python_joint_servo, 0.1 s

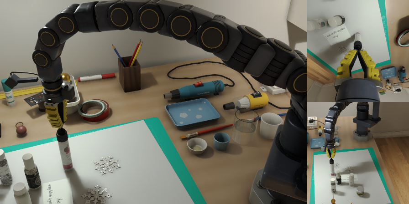R joints -32 22 12 8 -10 26 -3, 534 144 918, 1 0 -100, 26 -97 0, 0. Camera 35 642 1440, 36 -73 -58, -89 -45 0
arm.servo_j([-0.558, 0.384, 0.208, 0.148, -0.170, 0.453, -0.056])
arm.gripper.move(0.000)

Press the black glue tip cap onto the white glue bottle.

arm.servo_j([-0.557, 0.386, 0.208, 0.149, -0.168, 0.449, -0.056])
